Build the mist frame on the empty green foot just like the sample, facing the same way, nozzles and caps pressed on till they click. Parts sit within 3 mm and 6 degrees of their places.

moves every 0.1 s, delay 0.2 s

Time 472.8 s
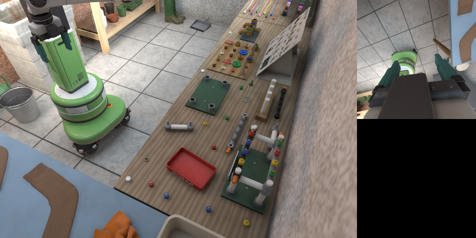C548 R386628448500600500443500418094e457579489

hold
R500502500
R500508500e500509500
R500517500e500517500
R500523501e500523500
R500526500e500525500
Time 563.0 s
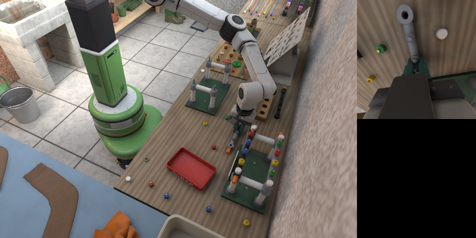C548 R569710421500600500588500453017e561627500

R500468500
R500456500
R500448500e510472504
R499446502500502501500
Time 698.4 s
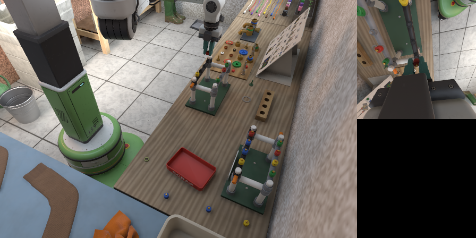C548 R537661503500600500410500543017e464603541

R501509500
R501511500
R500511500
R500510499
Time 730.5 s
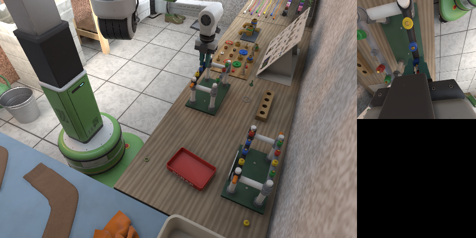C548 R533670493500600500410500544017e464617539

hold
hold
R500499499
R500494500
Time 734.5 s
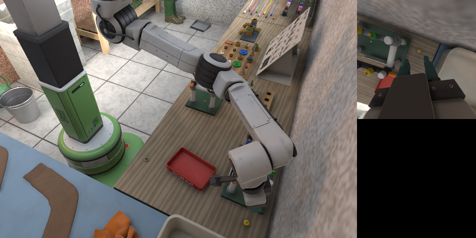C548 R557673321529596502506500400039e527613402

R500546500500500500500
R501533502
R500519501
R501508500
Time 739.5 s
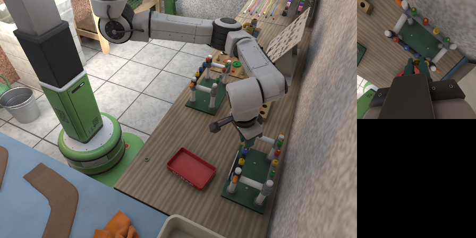C548 R556655371528595512541499409017e541601446

R496501557501488501500e496494549
R496498556500488501500e492502548
R496498556500488500500e489521549
R497500557500488500500e485528549
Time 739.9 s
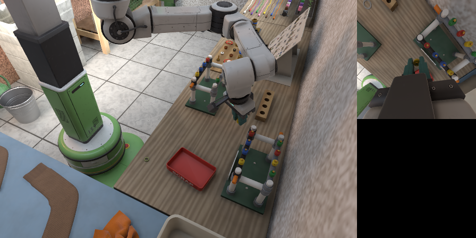C548 R555655392525596516554500416017e541598463

R497499556501489500500e483519547
R497497556501489500500e479513548
R496500556500488500500
R496499556500488500500
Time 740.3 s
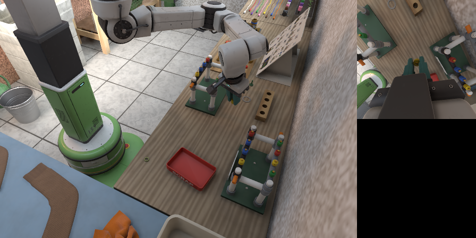C548 R553654416522596520567500426017e534606484

R496498556501489500500
R497498556501489501500e469498544
R496499556500488501500
R496499556500488500500
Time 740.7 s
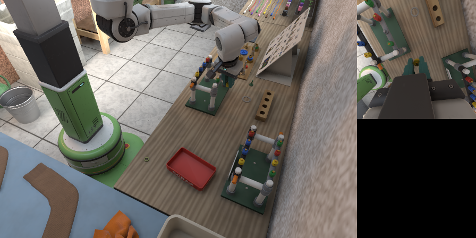C548 R552654440519596523579500438017e523610504

R496501552500490500500e464501533
R497507546500491500500e467495528
R498512533500493500500e476494519
R499513517e487495510
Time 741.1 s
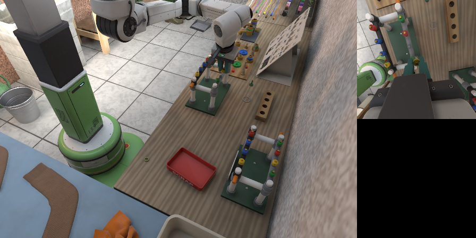C548 R550654463514596525588500452017e507610520

R499510505501499500500e496497504
R500505501e501498499
hold
hold
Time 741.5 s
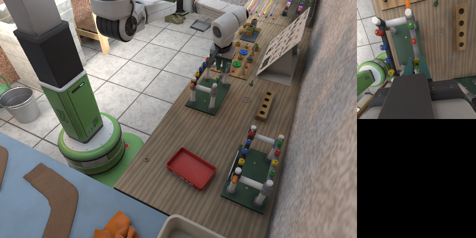C548 R549659470513596527590500456017e501608526

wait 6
R501503503
R502506505499500500500
R502509507e494500504
R502510507e495496504
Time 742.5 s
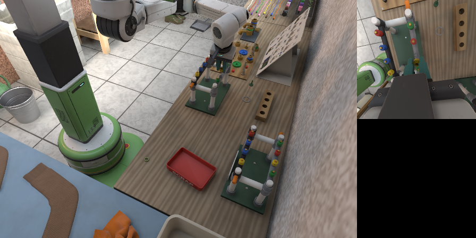C548 R550660470513595527590500456017e500608526

R502510505e498494502
R501510501e500495501
R500509500e501498499
R499508500
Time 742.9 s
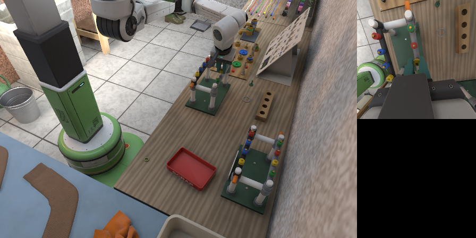C548 R551664473513596526590500456017e499607527

R500509500
R500510501500500501500
R500513501
R500515501
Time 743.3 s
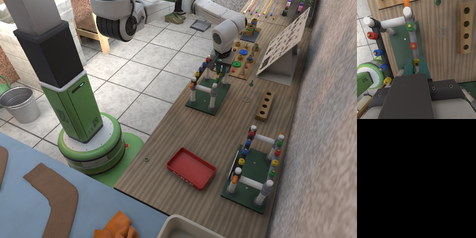C548 R551668473513596526590500456017e499608527

R500513501500500500500
R500512501
R500506501
R500501500
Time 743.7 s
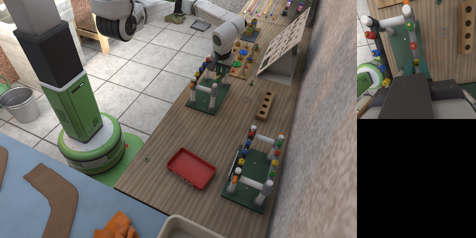C548 R551669473513596526590500456017e499608527

R500498500
R499496500
R499496500
hold
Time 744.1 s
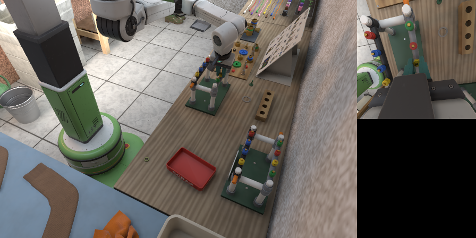C548 R551669473512596526590500456017e499609527

R500498500
hold
hold
hold
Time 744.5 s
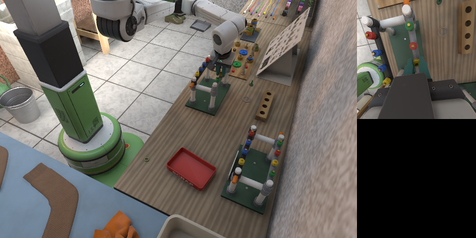C548 R551668473512596526590500456017e498608527

R500502499
R500505499
hold
hold
R499501500500500500522
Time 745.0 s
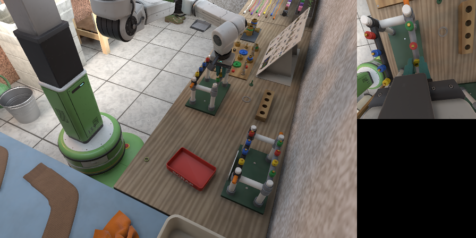C548 R551669473512596526590500456017e499609527

hold
hold
hold
hold
hold
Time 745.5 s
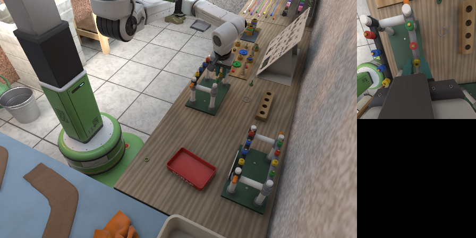C548 R551669473512596526590500456026e499609527

R500499500
R500495500
R500489500
R500481500
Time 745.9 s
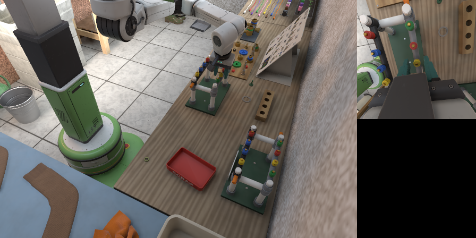C548 R551669473512596526590500456039e499609527

R500476500
R500483500
R500493500
hold
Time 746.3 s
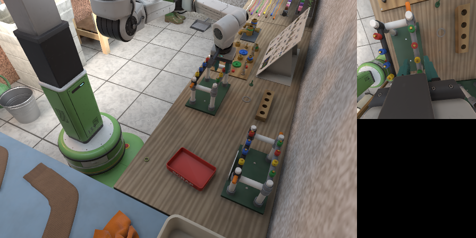C548 R551661473512596526590500456039e499606527

hold
hold
hold
R500501500
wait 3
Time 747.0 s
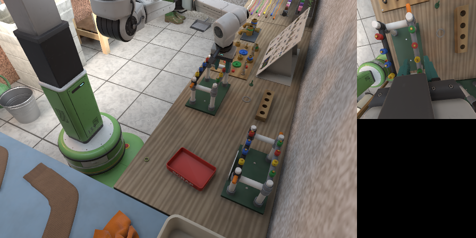C548 R551661473512596526590500456039e499605527

R494498500498500501540
R487495500496500502540
R476490500492500504540e480492513
R467485500488500505540e470490517
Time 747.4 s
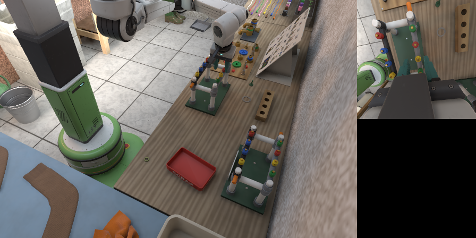C548 R548660473511597523590500456039e497606528

R461483500487500506540e464497519
R462484499487500506538e465505515
R472488499490500505500
R483492500494500504500
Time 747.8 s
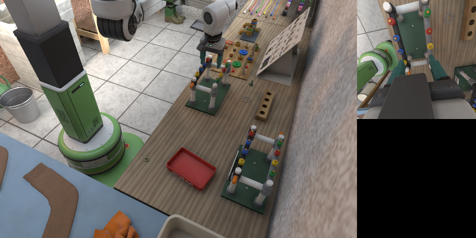C548 R533654472503600506590499456074e483604535

R492497500
R497499500499500501500
hold
hold
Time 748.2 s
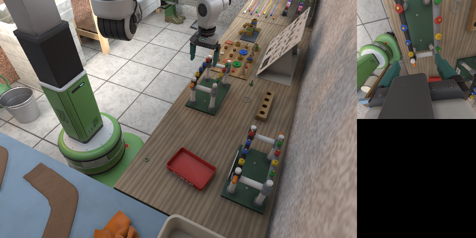C548 R529652472500600500590500456094e479605537

hold
hold
hold
hold
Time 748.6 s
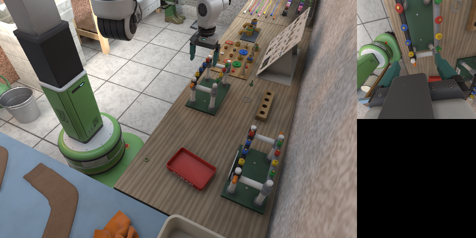C548 R529652472500600500590500456094e479605537

hold
hold
hold
hold
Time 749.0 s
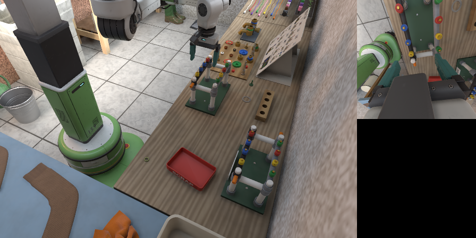C548 R529652472500600500590500456094e479605537

done
